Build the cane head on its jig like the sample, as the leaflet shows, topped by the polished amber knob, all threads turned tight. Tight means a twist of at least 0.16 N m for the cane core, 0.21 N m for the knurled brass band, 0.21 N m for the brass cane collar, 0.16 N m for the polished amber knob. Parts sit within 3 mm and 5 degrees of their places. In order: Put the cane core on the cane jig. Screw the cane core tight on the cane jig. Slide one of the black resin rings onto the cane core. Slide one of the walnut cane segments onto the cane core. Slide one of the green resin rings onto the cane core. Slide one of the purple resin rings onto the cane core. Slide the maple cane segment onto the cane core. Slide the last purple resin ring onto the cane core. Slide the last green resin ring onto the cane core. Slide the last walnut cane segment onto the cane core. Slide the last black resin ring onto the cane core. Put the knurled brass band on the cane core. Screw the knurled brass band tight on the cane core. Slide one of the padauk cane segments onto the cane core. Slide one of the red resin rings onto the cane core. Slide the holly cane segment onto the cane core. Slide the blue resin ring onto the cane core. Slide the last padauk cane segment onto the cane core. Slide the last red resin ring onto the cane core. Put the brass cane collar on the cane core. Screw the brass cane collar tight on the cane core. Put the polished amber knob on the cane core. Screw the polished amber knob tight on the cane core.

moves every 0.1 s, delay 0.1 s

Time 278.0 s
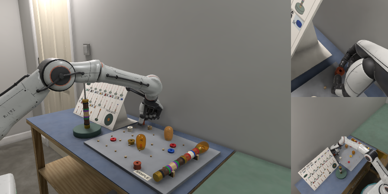C514 R495601515475596507529501596011t525542654i525587656m509562599r486557589l470557580e426521415

R490472492m500500496r500501496l501501497
R479464486m500500496r500501496l500501497
R470460481
R465457478m500500496r499501496l500501497
R465457477
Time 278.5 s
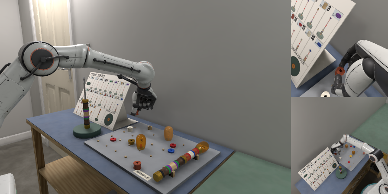C514 R484584509475597508530500596010t524543654i525587656m509562593r486558584l470558575e417508408

R465457477m500501497r499501497l500501497
R464457477
R463457481499498501500m500502498r500502498
R462455485499497501500
R460454491499493501500
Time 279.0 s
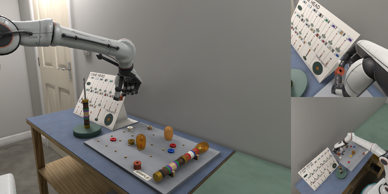C514 R465561497476597508529499596011t524543654i525587656m509564589r486559580l469560572e398493394

R459455496499489501500
R459455500499487501500
R460455501499487501500
R463462500499489502500
R467470500499492502500
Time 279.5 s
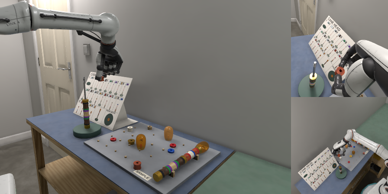C514 R443536495476597503510499600011t524543654i525587656m509564589r486560579l469559572e387488388

R472484500499495501500
R476495501
R486501500
hold
hold
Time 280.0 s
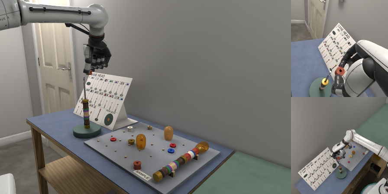C514 R431531495475597501504500600011t524543654i525587656m509564589r486560579l469559572e383487385

R500499499
R498499499500500501500
R491499499
R484500499
R484500498
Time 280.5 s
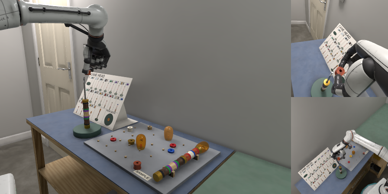C514 R428531495474596500504501600011t524543654i525587656m509564589r486560579l469560572e382487385

R489501498
R495502499
R498504499
R499504499
R500506499
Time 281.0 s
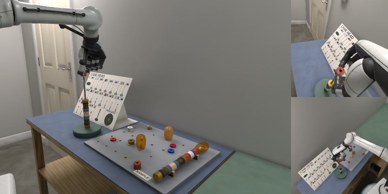C514 R424533495474597500504501600011t524543654i525587656m509564589r486560579l469560572e379486382

R500513498
R500522498
R500533499500500500500
R500541499
R500542499
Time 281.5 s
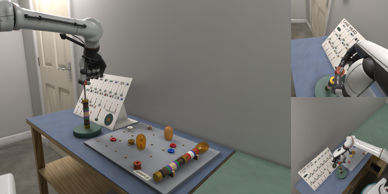C514 R424546495474596500503501600011t524543654i525587656m509564589r486560579l469559572e379486382

R500539498
R499528498
R499517499
R500506499
hold
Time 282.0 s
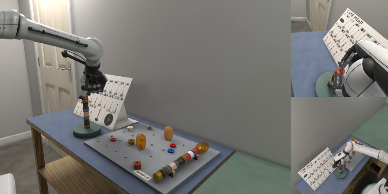C514 R424562495473596500503501600011t524543654i525587656m509564589r486560579l469559572e380486383

R500500498
hold
Rt501504499i500496498r500501500
Rt500501500i500498500
Rt500499500i500501500r500499500
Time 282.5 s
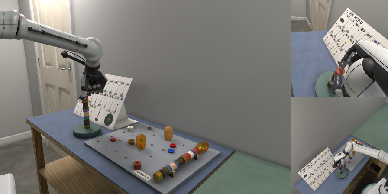C514 R424562495474596500504501600011t525543654i525587656m509564589r486560580l469560572e380486382

Rt500498500i500501500r500499500
Rt500498500i500502500
Rt500497500i500503500
Rt499495500i499507500m500499503r500500502l500499502
Ri499507500m500499508r500497504
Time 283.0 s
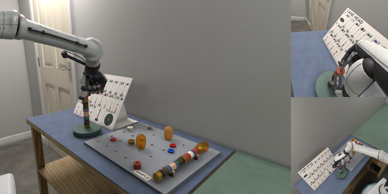C514 R424562494474596500504501600016t524540654i525590656m509564589r486560580l469559572e379486382

Rm500499508r500498508l501497507
Rm500500509l501498504
Ri500501500m500500508r500500504l501498508
Rt500500501m500499507r500500503
Rr500500503l501499505
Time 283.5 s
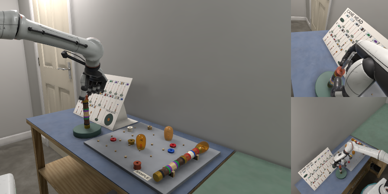C514 R424562495474596500504501600022t524536654i524597656m509563602r486557588l469556581e379486382

Rm500499502r500500503
R502499499m500500501r500500503l500500502
R514500497r500500503l500500501
R528503493
R538512484500500499500
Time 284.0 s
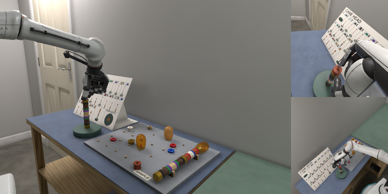C514 R429562494474597500504501600022t524536655i524597656m509562605r486557593l470555585e381486383

R543521474500501497500
R540529466500502495500
R536533462500502493500
R534535461499503492500
R532536462499503492500
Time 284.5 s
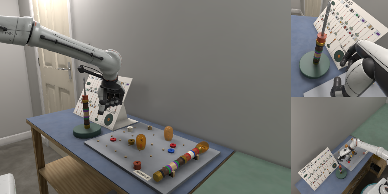C514 R451577479482598501506500600022t524536655i524597656m509562605r486557593l470555585e387487384

R525538470499502494500
R517541479499501496500
R509537489
R502529495
R500516498
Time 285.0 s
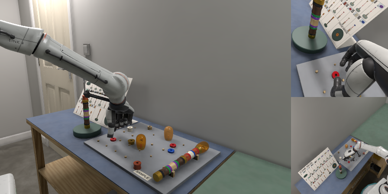C514 R463598467488599501509500600022t524536655i524597656m509562605r486557593l470555585e392489384

R499505499
hold
hold
R500502500t501505500i501495500
R500506500
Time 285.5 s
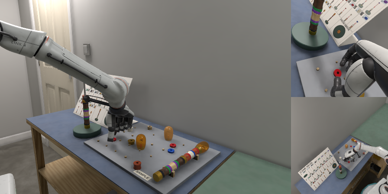C514 R463601467489599501509500600022t524536655i524597656m509562605r486557593l470555585e394489385

R500507500i500495500
R500506500t500502500i500495500
R500503499i500495500
Rt500502500i501495500
Rt500503500i501495500
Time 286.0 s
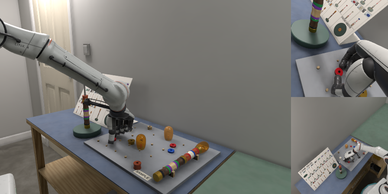C514 R463604467489599501509501600012t524542655i525589657m509562605r486557593l470555585e395490386

Rt500504500i501495500
Rt500500499i500499500
Rt500501498i500498498
R499499499t500503498i500497498m500500496r499500497l501501497
R499494499r500500496l501501496
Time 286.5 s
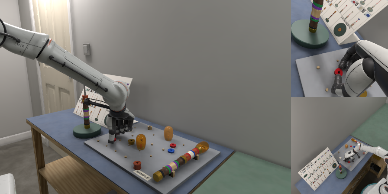C514 R463604467489599501509500600009t524543654i526586656m509562605r486557593l470555585e395490386

R499487500t500504499i500496499m500500495r500500496
R499475501t501505499i501495499m500500495r500500496l500500496
R496463503t501506498i501494498r500500496
R491452508500499500500m500500496r500501496l501501497
R486446512t501507498i501494497m500500496r500501496l501501497
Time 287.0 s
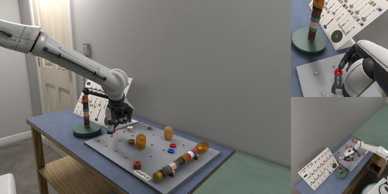C514 R462591468489599501509500600009t524544655i525585657m509562597r486557587l470556579e391488384

R482442516500499500500m500500496r500501496l501501497
R481443517500498500500m500500496r499501496l500501497
R480443517m500501496r499501497l500501497
R481443517500498501500
R481443517500498501500m500502498r500502498l500501498
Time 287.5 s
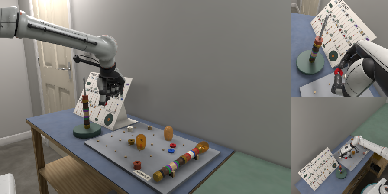C514 R452560477490600501507500600009t524544655i525585657m509563591r486558581l470558574e381486379

R481444517500498501500
R481447517
R481452517500499501500m500500499r499502499
R479467519
R477484520500499500500
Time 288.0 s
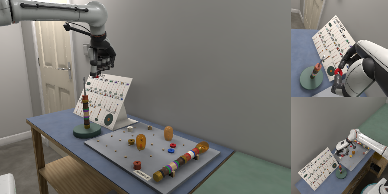C514 R441531487490599500504500600010t524544655i525585657m509564589r486561580l469559572e379486380

R478498519
R482503516
R490504508
R497501501
Rt501506498
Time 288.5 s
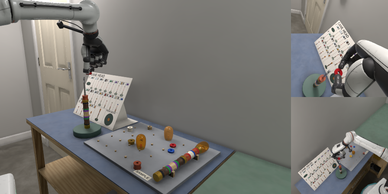C514 R431531495490599499503501600010t524544655i525585657m509564589r485561579l469559572e379486382

Rt500504498i500496498m500500501
Ri500497499m500499503r500499502l501499502
Rt500503498m500499504r500499503l501499503
R500500499m500499504r500499503
Rr500499502l501499502
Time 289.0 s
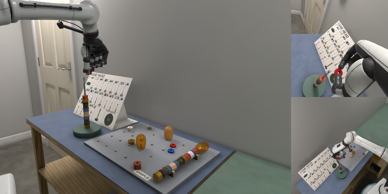C514 R431531495490599500503500600009t524544655i525585657m509563592r486560582l469558575e378486382

hold
hold
R492500499500500503500
R484501500500500505500
R484502500500500504500
R489502499
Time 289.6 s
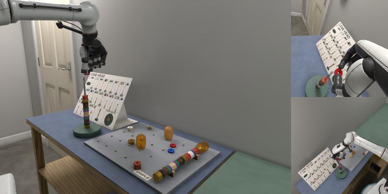C514 R428531495486599500503500600009t524544655i525585657m509563594r486559583l469557576e378486381

R495502499
R498503499
R500505499
R500506499
R500511498
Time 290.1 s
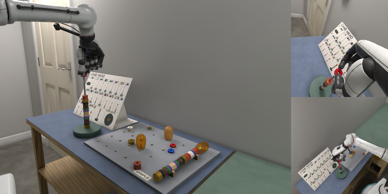C514 R425534495484599500503501600009t524544655i525585657m509563594r486559583l469557576e377486380

R500518498
R500528499
R500534499
R500536499i501496498m500500501r500500501
R500531498t501504499r500501500
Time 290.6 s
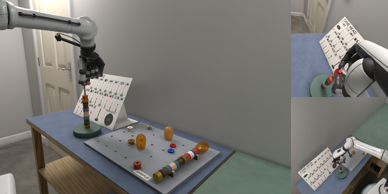C514 R425546495484599500503501600009t524544655i525585657m509563594r486559583l469557576e376485380

R499522498t501505499i501495498m500500499r500501499l500501499
R500513499i501495497m500501497r500501497l500501498
R500506499t501506498i501494497m500501496r500501497l500501497
Rt500504498i500496498
Rt500505498
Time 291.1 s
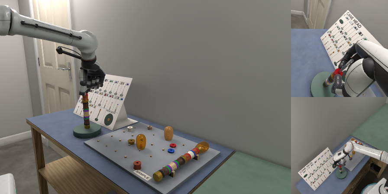C514 R425557495484599500503501600010t525543655i526585656m509563591r486560581l469559574e377485380

Rt501506498i501495498r499501499
Rm500500499
Rt501504499i501496499r500500499
Rt500501500i500499500m500500501r501500500
Rt500499500i500501500m500500501
Rt500498500i500502500
Rt500497500i500503500
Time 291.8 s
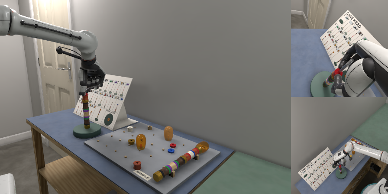C514 R425557495484599500503500600010t525543655i525585656m509564591r486561580l469559573e376485380

Rt500497500i499503500
Rt499494500i498508500m500499503r499499502l500499502
Rt499494500i498510500m500499508r499500505l501496504
Rt499496500i499508500m500500508r499497508l501498508
Rm500500509r500499504l501500505
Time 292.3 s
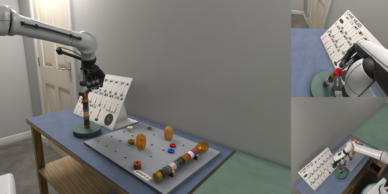C514 R425557495484599500503501600020t524536655i524594656m509562594r486560583l469557575e377485380

Rm500499507r500500503l501500504
Rr500500503l500500502
Rt500501500m500500503l500500502
Rr500500503l500500503
R504499499r500500503
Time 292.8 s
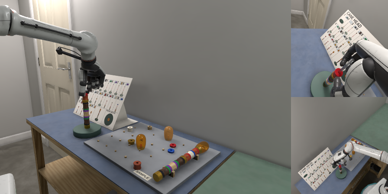C514 R425557495484599500503501600023t524535655i524598656m509562604r486559590l469556582e377485380

R516500498r500499502
R531503497l501500501
R546510497r500499501
R553518497500500499500r500499501
R556524497500500498500
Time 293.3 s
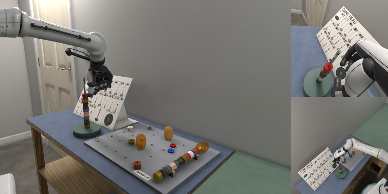C514 R438559495484599500503501600023t524536655i524598656m509562605r486558593l470556584e383487385

R555527498500501498500
R555529498501501497500
R552530498501501497500
R545532498501501497500
R537536498
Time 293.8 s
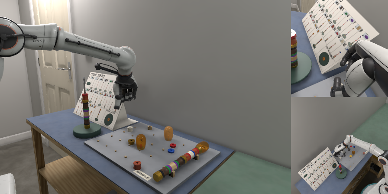C514 R468574495487599500504501600023t524536655i524598656m509562605r486557594l470556584e401495397

R523538498
R511538499
R503533499
R500524499
R499512499
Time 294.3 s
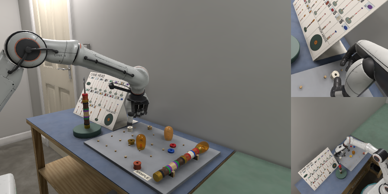C514 R480595495488599500504500600023t524536655i524598656m509562605r486557594l470556584e412502402

hold
hold
R499499499500500499500
hold
hold
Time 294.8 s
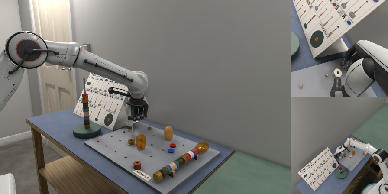C514 R480598495489599501505500600023t524536655i524598656m509562605r486557594l470556584e412502402

R500504499t501504500i501496500
R500509499t501505500i501495500
R500510499
R500507500i500495500
R499504499t500502499i500495500
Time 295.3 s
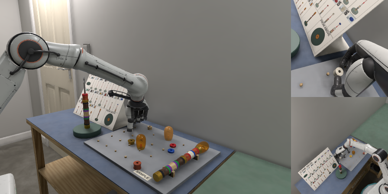C514 R480601495489599500504500600016t524540655i525593656m509562605r486557594l470556584e413503403

R499501499i500495500
Rt500502500i501495500
Rt500499500i500499500
Rt500501499i500498498m500500499r500500499l500500499
Rt500504498i500496498m500499495r500500496l500500496
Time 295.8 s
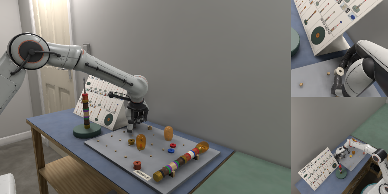C514 R480603495489599500505500600013t524541655i525588657m509562605r486557594l470556584e413503403

R500498499t501505498i501495498l501500496
R500494499m500500495r500500496l501501496
R499487499t501506498i501495498m500500495r500500496l501501496
R497474499t500506499r500501496
R493461500m500500496r500501496l500501497
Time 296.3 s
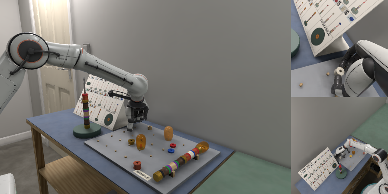C514 R480600495490599500505500600011t525542654i525587656m509562599r486557588l470557579e412502402

R484451500i501494498m500500496r500501496l500501497
R476446500
R471444500m500500496r500501496l500501497
R469444500
R469444500m500501497r499502498l500501498
